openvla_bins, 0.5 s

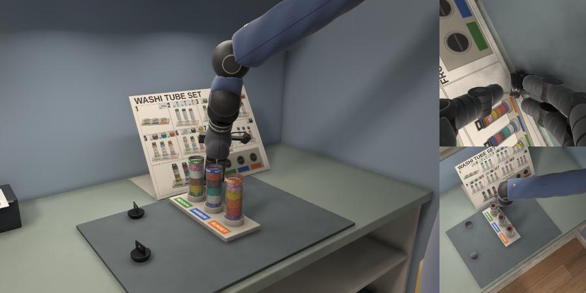R -23 74 1072, -13 69 71, 3 72 -69, 22, tips 0 -23 177, 15 21 178, -15 22 178. Base. Camera 442, 1 -96 -29

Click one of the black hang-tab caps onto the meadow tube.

127 135 133 128 128 128 37 128 128 128 128 128 128 128 128 128 128 128 128
